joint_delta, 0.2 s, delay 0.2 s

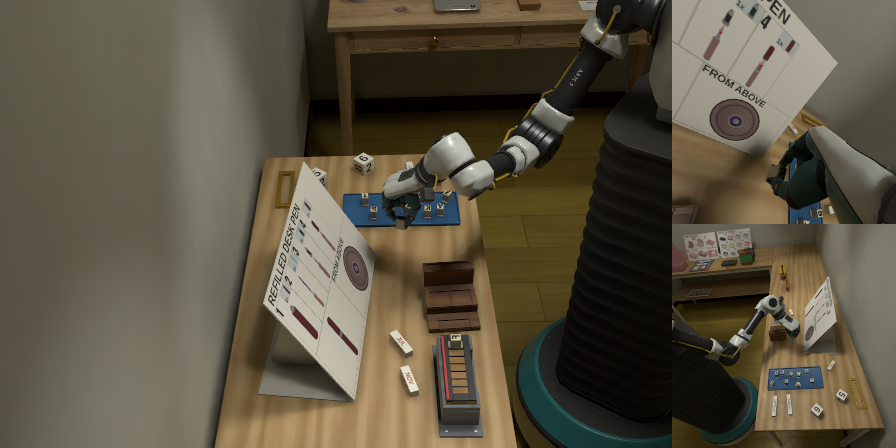R joints 22 17 88 -21 -101 62, 459 -449 139, -9 -2 -100, 26 -97 0, 7, tips 15 32 124, 15 62 125, 6 45 63, -11 43 56, -22 42 51. Torso joints 416. Base. Camera 1543 250 1237, -59 -48 -65, -60 80 -5

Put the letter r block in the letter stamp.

R500507496509504502493t500510497i502490497m500500500r500500500l501499501 B560590416
